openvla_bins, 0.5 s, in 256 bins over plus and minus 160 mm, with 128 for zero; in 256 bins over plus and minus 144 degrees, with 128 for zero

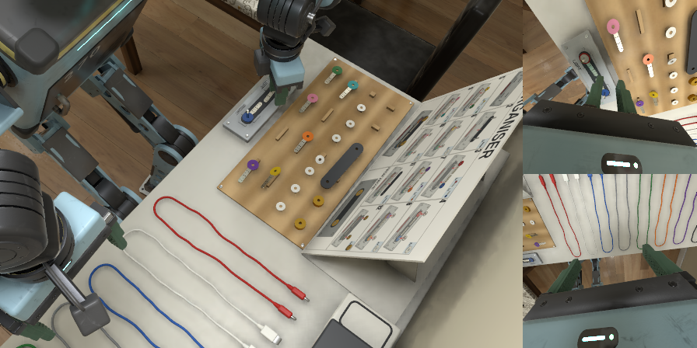R -201 122 541, -2 46 89, -53 75 -39, 110. L 31 -154 916, -3 46 89, 27 86 -44, 24. Base. Camera 813, 2 -46 -89

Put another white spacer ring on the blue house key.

128 128 128 128 128 128 255 130 205 88 128 135 141 54 128 128 128
